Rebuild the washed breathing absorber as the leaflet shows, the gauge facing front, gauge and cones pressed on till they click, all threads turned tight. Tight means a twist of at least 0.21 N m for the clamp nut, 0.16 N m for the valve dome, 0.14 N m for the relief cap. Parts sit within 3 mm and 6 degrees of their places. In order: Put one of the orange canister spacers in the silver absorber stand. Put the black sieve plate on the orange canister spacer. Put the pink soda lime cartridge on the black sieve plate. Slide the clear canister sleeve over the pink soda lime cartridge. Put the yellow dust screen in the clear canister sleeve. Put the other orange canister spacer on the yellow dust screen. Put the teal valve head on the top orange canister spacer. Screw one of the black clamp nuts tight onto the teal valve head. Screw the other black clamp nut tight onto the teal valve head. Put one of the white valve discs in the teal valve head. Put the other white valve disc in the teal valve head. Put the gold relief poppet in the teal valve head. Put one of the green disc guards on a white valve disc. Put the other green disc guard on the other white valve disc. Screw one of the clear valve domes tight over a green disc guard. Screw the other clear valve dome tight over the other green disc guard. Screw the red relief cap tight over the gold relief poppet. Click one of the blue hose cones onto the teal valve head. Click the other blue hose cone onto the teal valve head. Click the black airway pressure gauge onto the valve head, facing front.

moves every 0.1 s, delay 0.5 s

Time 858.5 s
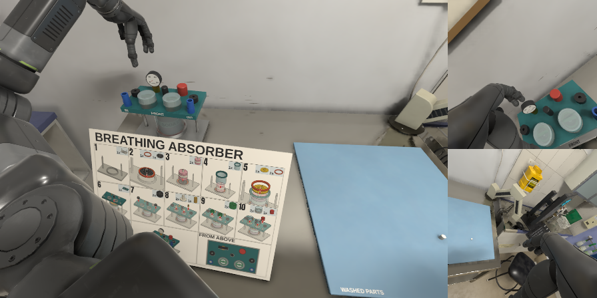C545 R633520233500600500567500574096t515488623i521606624m504606625r487607622l472604602e618534168 L444562402501600501485501401080t515501625i524406626m506406626r490460566l478461559e400554324 E541545

hold
hold
hold
hold
hold
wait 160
done
